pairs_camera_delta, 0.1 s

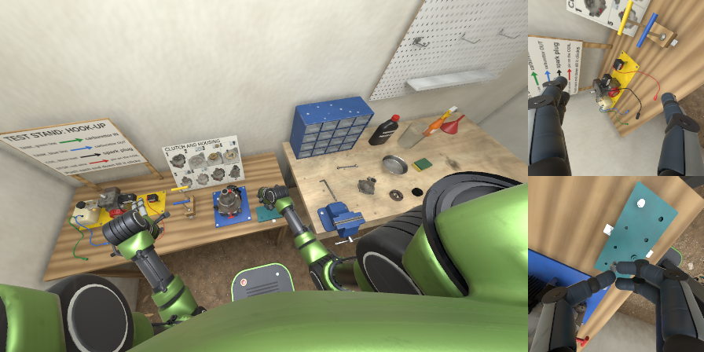R 11 158 979, 0 52 85, 74 57 -36, 0, tips 0 -9 130, 12 9 132, -12 6 130. L -458 162 706, -47 -17 87, 39 84 38, 126, tips 0 75 145, 12 -74 147, -12 -74 147. Base. Head -12 58. Camera 1834, 0 -53 -85

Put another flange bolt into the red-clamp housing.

R: position x=-55 y=-12 z=-46 rotation rx=+0.0 ry=-4.4 rz=-6.1 grip=+1 thumb thumb_x=+0 thumb_y=+3 thumb_z=-1 index index_x=+0 index_y=-3 index_z=-1 middle middle_x=+0 middle_y=+0 middle_z=+0 | L: position x=+0 y=+0 z=+0 rotation rx=+0.0 ry=+0.1 rz=+0.0 | base forward=+0 left=+0 turn_left=+0.0
